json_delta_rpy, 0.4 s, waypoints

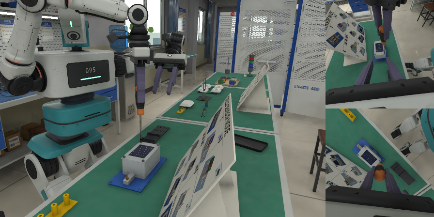R 439 -26 230, 1 0 -100, -77 64 -1, 32. L 430 107 229, 20 -68 -71, -96 -29 0, 46. Base. Camera 959 -608 427, -57 77 -29, 81 59 1

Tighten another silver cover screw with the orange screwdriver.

{"right": {"position": {"x": 0.0, "y": 0.1, "z": 3.3}, "rotation": {"roll": -0.1, "pitch": 0.0, "yaw": 24.7}, "grip": 0.00}, "left": {"position": {"x": 0.4, "y": 0.1, "z": -0.3}}}
